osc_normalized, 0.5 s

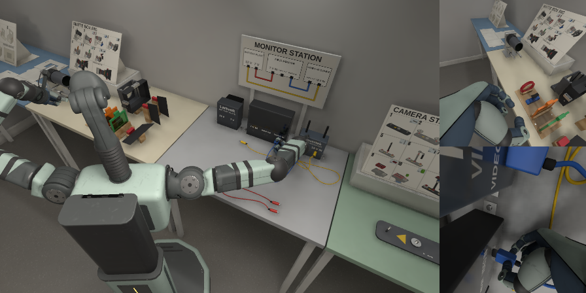R 470 -607 44, 90 43 -10, -13 4 -99, 3, tips 15 27 91, 17 47 92, 5 38 53, -9 37 47. L 473 332 314, 44 -60 -67, -54 -77 33, 11, tips 15 -23 91, 15 -56 92, 5 -37 62, -8 -33 56. Base. Camera -449 -289 955, 70 -3 -71, -3 -100 1

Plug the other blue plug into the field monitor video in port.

[0.030, -0.025, 0.008, 0.000, 0.000, 0.000, 0.99, 0.000, 0.000, 0.000, 0.000, 0.000, 0.000, 0.000, 0.000, 0.000, 0.000, 0.000, 0.000, -0.004, 0.002, 0.001, 0.000, 0.000, 0.000, 0.72, 0.000, 0.000, 0.000, 0.000, 0.000, 0.000, 0.000, 0.000, 0.000, 0.000, 0.000, 0.000, 0.000, 0.000, 0.000]
